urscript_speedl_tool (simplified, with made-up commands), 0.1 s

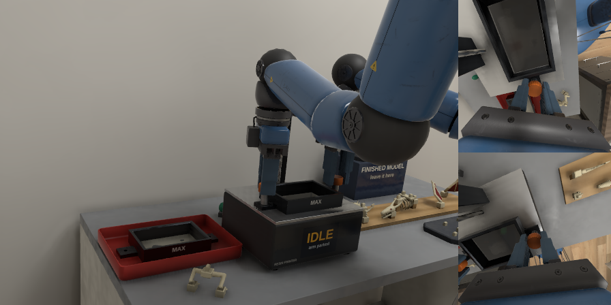R 249 271 918, 0 100 0, 94 0 34, 26. L 93 271 830, 0 100 -1, 6 -1 -100, 26. Base. Camera 420, 2 24 97, 100 -7 0

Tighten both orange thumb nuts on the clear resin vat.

right: speedl(in_tool([0.000, 0.000, 0.000, 0.00, 0.00, 1.98]), a=5)
right: rq_move(255)
left: speedl(in_tool([0.000, 0.000, 0.000, -0.01, 0.00, 1.97]), a=5)
left: rq_move(255)
set_base([0.000, 0.000, 0.00])
